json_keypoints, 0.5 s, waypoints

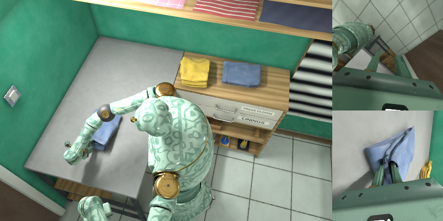R 519 -139 54, -21 -71 -68, -19 -65 74, 20. L 362 323 227, -1 0 -100, 94 33 0, 40. Base. Camera 52 573 1501, 2 -54 -84, -100 1 -2
{"right": {"points": [543.5, -53.9, 134.7, 522.5, -125.7, 38.7, 514.7, -151.9, 68.5]}, "left": {"points": [362.5, 322.4, 347.1, 390.3, 332.7, 227.0, 333.3, 312.5, 227.3]}, "base": [0.0, 0.0, 0.000]}

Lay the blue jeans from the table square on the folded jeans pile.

{"right": {"points": [550.5, -35.3, 160.9, 533.2, -93.9, 55.7, 524.5, -123.8, 81.5]}, "left": {"points": [362.9, 322.0, 346.9, 390.7, 332.3, 226.7, 333.8, 312.1, 227.0]}, "base": [0.1, 0.2, 0.000]}
